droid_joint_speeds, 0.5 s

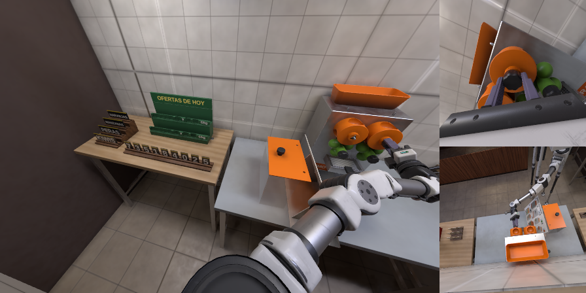R joints 35 92 117 39 -17 -70 127, 888 -558 323, 100 -2 1, -1 -60 -80, 36. Torso joints 682. Base. Camera 252 20 723, 74 19 -65, 24 -97 0

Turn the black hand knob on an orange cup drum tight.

[-0.01, 0.01, 0.00, 0.02, -0.01, 0.00, 0.08, 0.52, 0.000, 0.000, 0.000, 0.000]
